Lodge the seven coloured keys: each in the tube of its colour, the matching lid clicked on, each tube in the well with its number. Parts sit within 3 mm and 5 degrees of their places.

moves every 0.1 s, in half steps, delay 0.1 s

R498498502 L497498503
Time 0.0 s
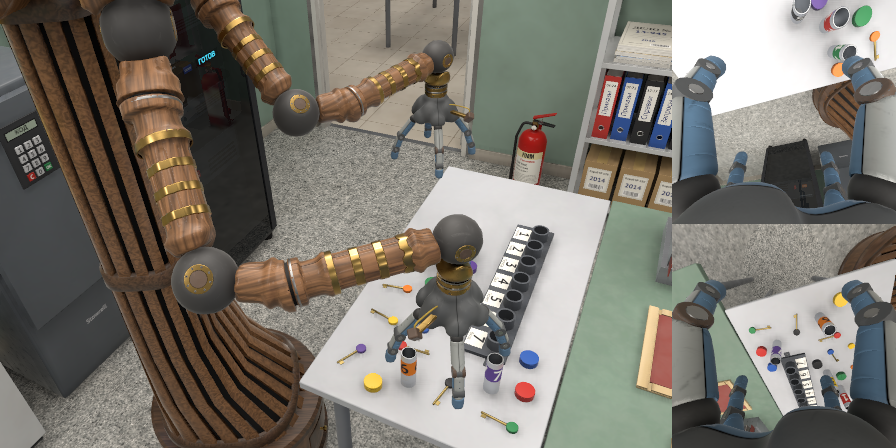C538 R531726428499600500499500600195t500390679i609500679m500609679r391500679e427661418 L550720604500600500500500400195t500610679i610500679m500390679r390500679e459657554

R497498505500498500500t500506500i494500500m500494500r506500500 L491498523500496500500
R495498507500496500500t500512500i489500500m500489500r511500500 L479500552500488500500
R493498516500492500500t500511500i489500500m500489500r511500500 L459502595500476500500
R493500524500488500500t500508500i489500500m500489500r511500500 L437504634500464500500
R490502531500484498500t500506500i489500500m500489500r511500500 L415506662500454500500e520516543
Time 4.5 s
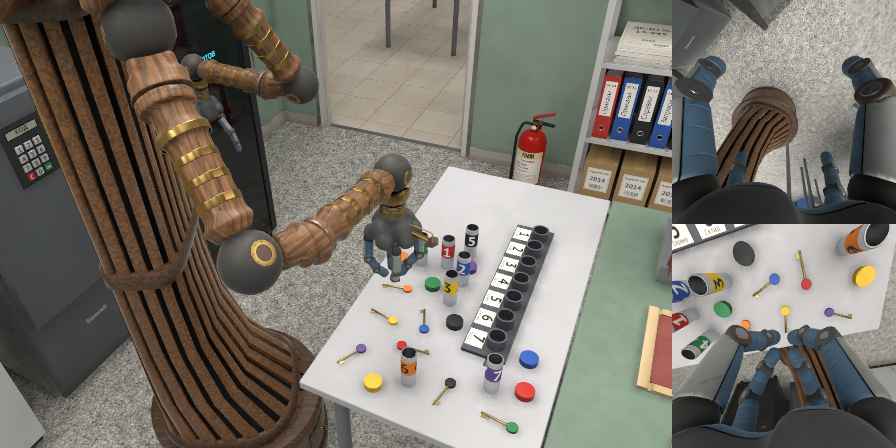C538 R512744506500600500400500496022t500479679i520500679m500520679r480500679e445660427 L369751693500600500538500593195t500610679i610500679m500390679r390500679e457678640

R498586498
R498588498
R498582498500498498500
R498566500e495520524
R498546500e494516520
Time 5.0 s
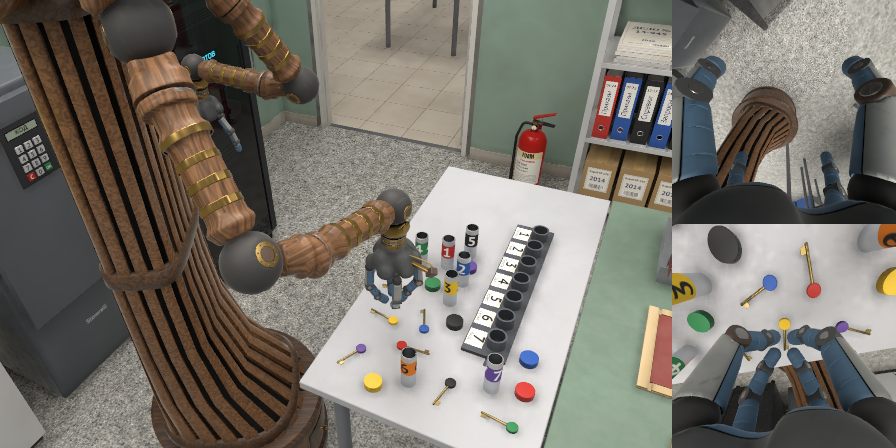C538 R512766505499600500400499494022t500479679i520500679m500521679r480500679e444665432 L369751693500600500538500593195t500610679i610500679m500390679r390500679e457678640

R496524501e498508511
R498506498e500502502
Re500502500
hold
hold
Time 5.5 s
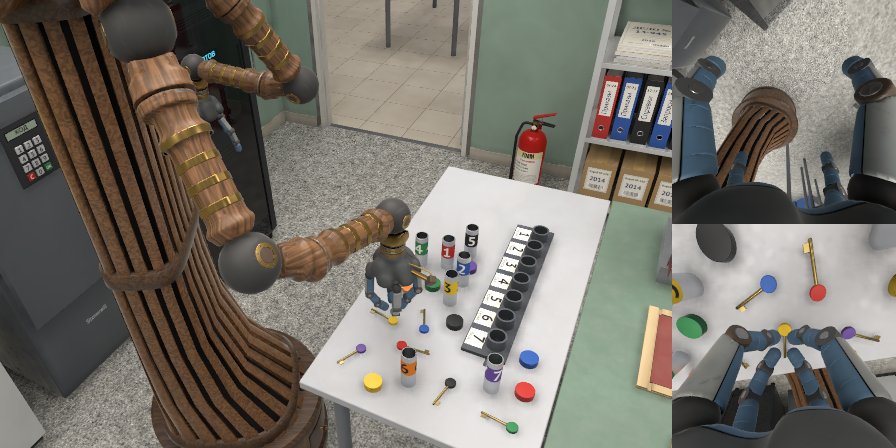C538 R512771505500600500400500494022t500479679i520500679m500521679r480500679e443668434 L369751693500600500538500593195t500610679i610500679m500390679r390500679e457678640

hold
R498520498
R498542498500498500500
R498548500
R498542500
R498530498
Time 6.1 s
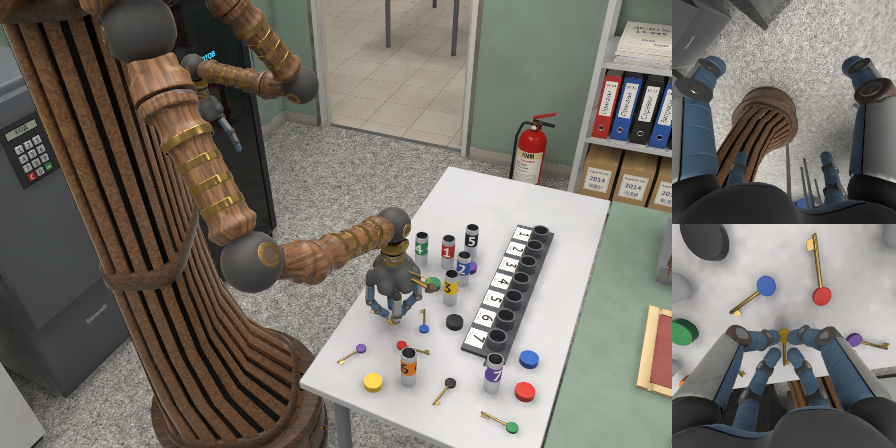C538 R512778505500600500400500493022t500479679i520500679m500521679r480500679e443669437 L369751693500600500538500593195t500610679i610500679m500390679r390500679e457678640

R498518498
R498508500
hold
hold
Rt500505500
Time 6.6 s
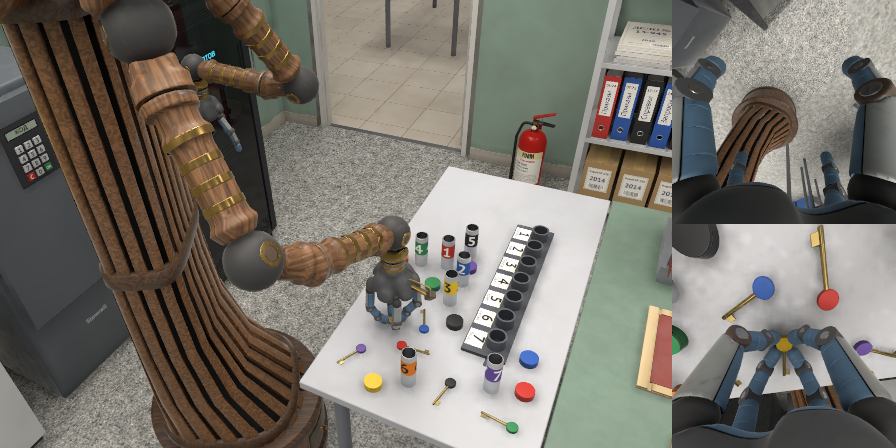C538 R512783505500600500400500493022t500479679i521500679m500521679r480500679e444670439 L369751693500600500538500593195t500610679i610500679m500390679r390500679e457678640

hold
Rt500501499i498500499m500499499r502500499
R498500498t500509494i483500491m500483491r516500492
Rt500518487i470500480m500469480r529500481
Rt500521486i467500478m500467478r532500478
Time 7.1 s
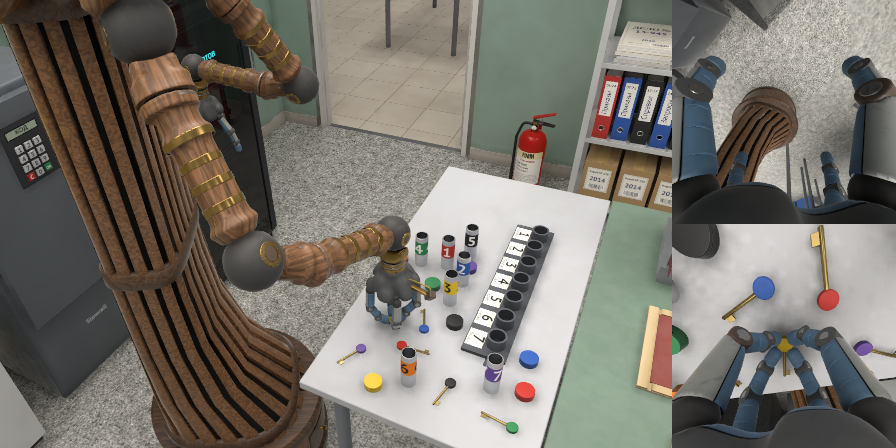C538 R512783505500600500400500493017t500482678i519500678m500519678r482500678e444670439 L369751693500600500538500593195t500610679i610500679m500390679r390500679e457678640

Rt500514491i477500485m500477486r523500485
Ri477500485m500479486r523501485
Rt500513492m500478485r524501484
Ri475500484m500477485
Rt500514491i474500483m500476484r526500483
R498490498i473500482m500475483r527500482
R498462500499500496500t500516490i473500481m500474482r528501481
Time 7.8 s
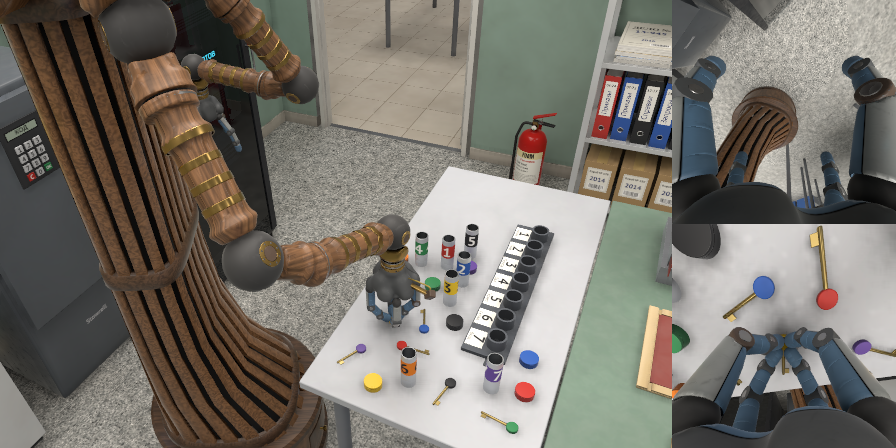C538 R512782505500600500400500493007t500487675i515500676m500514676r485499677e444670438 L369751694500600500538500593195t500610679i610500679m500390679r390500679e457678640

R500434500495498489500t500516489i472501480r528501480e491486475
R500420502489494476500t500514491i476501483m500478484r524501483e485484470
R501420504482492465500t500516489i472501480m500475481r528501480e488486472 L496500499
R502426508477492458500t500518487i469501477m500471478r531501477e492490481
R506432509476490454500t500519486i468501475m500470477r532501475e498494492
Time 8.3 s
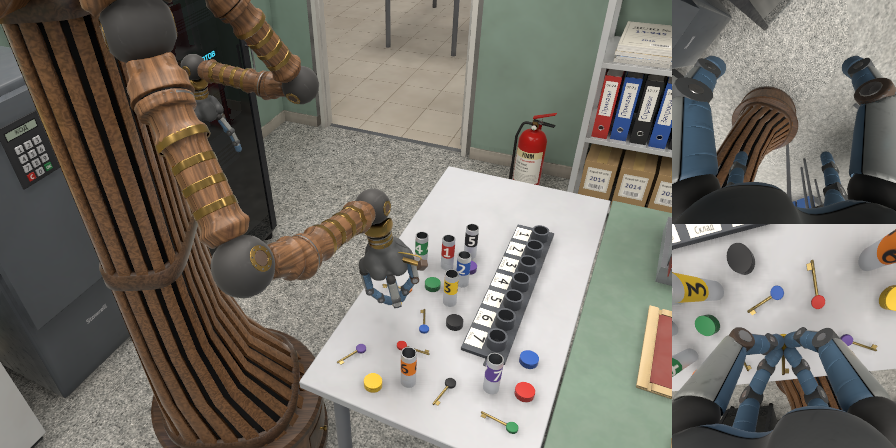C538 R513764505521597490403520488007t500487676i515499677m500514676r485499677e440667431 L369751693500600500538500593195t500610679i610500679m500390679r390500679e457678640

R513434512473490453500t500520486e507498503
R519438512471492453500e518504515
R524442517471492453500e524508525
R529446518471492451500
R533452521471492451500
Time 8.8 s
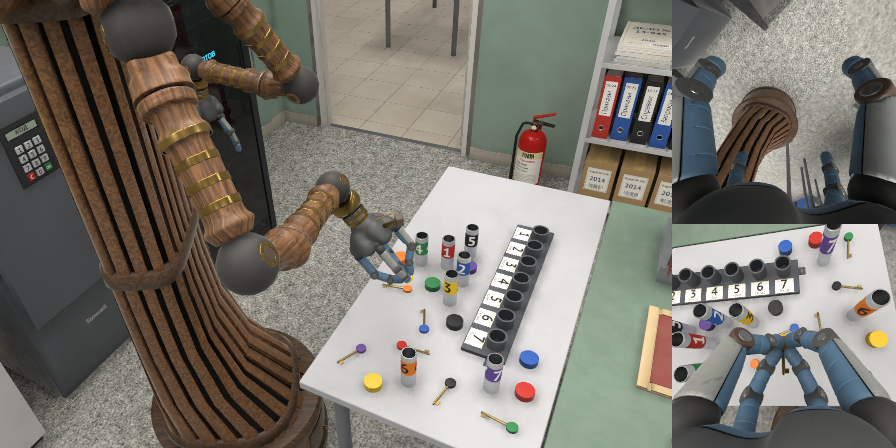C538 R520747508561574473421554471007t500487675i515499677m500514676r485499677e442667432 L369751693500600500538500593195t500610679i610500679m500390679r390500679e457678640

R540460524469494453500
R547466527469496453500
R552474530469496453500
R555482529467496454500e532524581
R558490530470496455500e514534585
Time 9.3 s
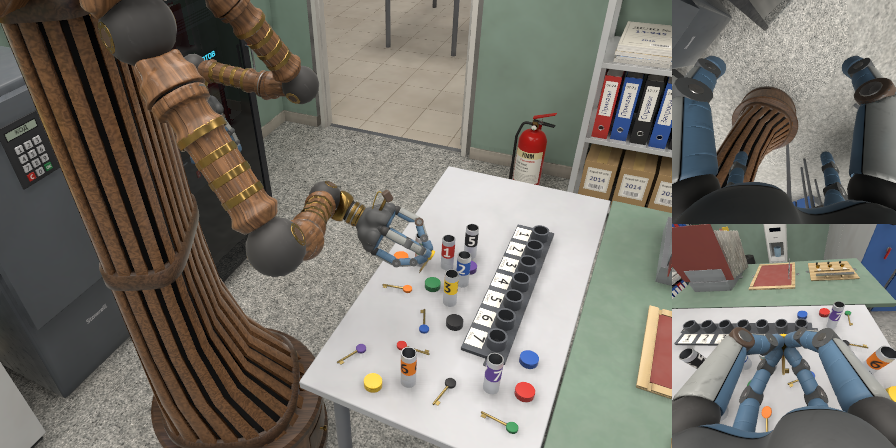C538 R534736515586532461451571449007t500487675i515499677m500514676r485499677e453670447 L369751693500600500538500593195t500610679i610500679m500390679r390500679e457678640

R560496532473498461500e499538588
R551510526479498470500e497532580
R530530516488498482500
R514532507494498493500
R504516501
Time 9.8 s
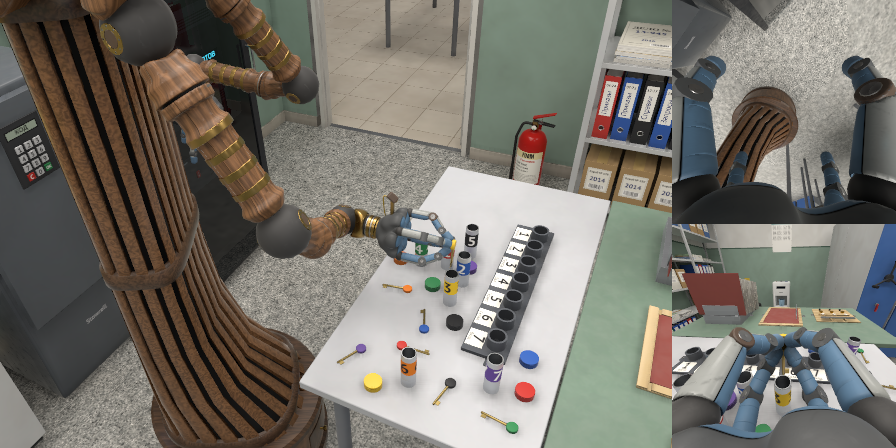C538 R547738522591501459470571436007t500487675i515499677m500514676r485499677e454678469 L369751694500600500538500593195t500610679i610500679m500390679r390500679e457678640

hold
Rt500515490i474501482m500476483r526501481
Rt500512492i478501485m500480486r523501485
hold
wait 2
R499500496
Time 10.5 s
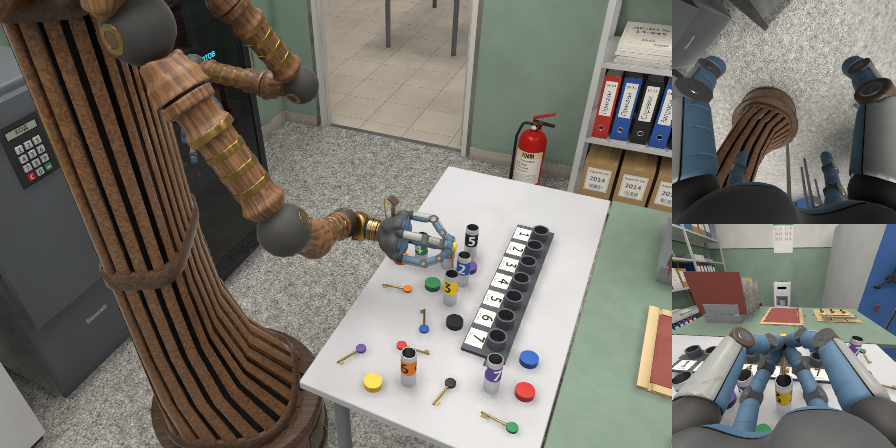C538 R548739522591500459471570435007t500487675i515499677m500514676r485499677e454679470 L369751694500600500538500593195t500610679i610500679m500390679r390500679e457678640

hold
hold
hold
R495510503500500498500
R493522508
R495532505
